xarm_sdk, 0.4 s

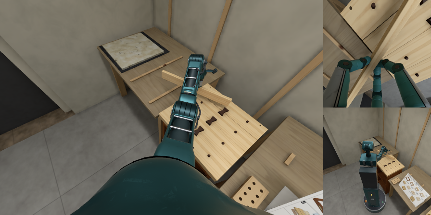R 679 -234 195, 5 -3 -100, -83 56 -6, 9, tips 0 -25 152, 5 3 152, -6 3 150. Base. Camera 104 -4 798, 58 -3 -82, -6 -100 0
arm.set_servo_cartesian([679.4, -234.4, 194.7, -176.5, 0.0, -124.1])
arm.set_gripper_position(50)
arm.move_thumb(0.0, -25.3, 152.4)
arm.move_index(5.4, 3.1, 151.9)
arm.move_middle(-5.6, 3.3, 150.5)
base.move(0.0, 0.0, 0.0)

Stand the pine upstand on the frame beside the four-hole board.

arm.set_servo_cartesian([678.5, -234.4, 196.1, -176.4, 0.0, -124.1])
arm.set_gripper_position(106)
arm.move_thumb(0.0, 2.0, 138.0)
arm.move_index(-24.0, -13.8, 126.4)
arm.move_middle(19.6, -11.3, 128.6)
base.move(30.5, -3.2, -12.5)
